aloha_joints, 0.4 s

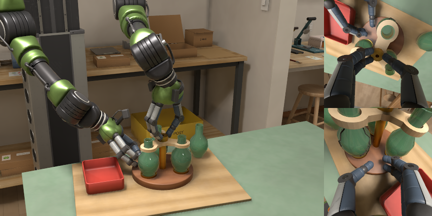R joints -15 11 53 59 -58 6, 570 28 45, 67 42 -61, 67 -70 25, 20, tips 0 -19 145, 12 18 147, -12 18 146. L joints -19 34 48 -31 -93 -70, 624 80 135, 0 -12 -99, 0 99 -12, 18, tips 0 18 144, 12 -17 146, -12 -17 146. Torso joints 841. Base. Camera 1417 -419 561, -79 49 -35, 53 85 1
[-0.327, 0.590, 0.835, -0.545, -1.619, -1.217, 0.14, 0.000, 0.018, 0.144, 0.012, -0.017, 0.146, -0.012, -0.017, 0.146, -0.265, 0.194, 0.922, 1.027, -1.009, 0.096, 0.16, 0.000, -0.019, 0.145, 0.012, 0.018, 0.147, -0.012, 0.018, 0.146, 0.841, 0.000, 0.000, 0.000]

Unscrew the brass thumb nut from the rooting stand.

[-0.277, 0.778, 0.489, -0.154, -1.841, -0.271, 0.03, 0.000, -0.003, 0.135, 0.012, 0.000, 0.139, -0.012, -0.002, 0.140, -0.269, 0.203, 0.898, 1.024, -0.998, 0.092, 0.23, 0.000, -0.028, 0.148, 0.012, 0.018, 0.147, -0.012, 0.018, 0.147, 0.840, 0.000, 0.000, 0.000]
